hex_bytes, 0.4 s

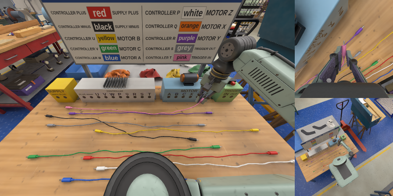R 273 361 335, -1 100 5, 67 4 -74, 12. Base. Head 0 46. Camera 477, 0 72 69, 100 0 0

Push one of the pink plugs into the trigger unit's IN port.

A41ACB7EE7F57F0455FFA800800800800800
